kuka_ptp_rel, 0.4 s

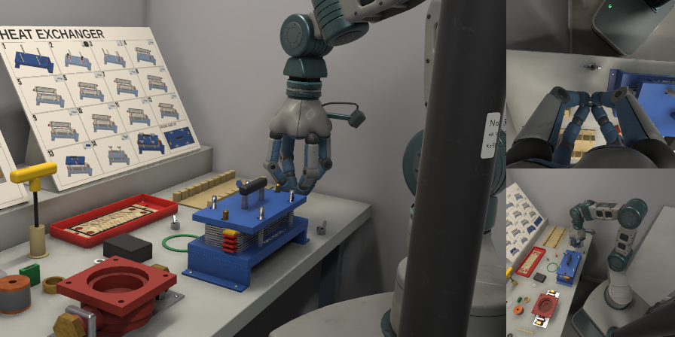R joints 42 -55 -1 121 0 60 -69, 473 -40 76, 0 0 -100, 13 99 0, 11, tips 0 -15 157, 14 0 157, 0 15 157, -16 0 157. Torso joints 526. Base. Camera -356 491 369, 85 -45 -26, -46 -89 5

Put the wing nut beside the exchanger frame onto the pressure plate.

PTP_REL {A1 -1.44, A2 -10.57, A3 -9.91, A4 -2.77, A5 0.13, A6 12.85, A7 -1.88}
GRIP(0.0)
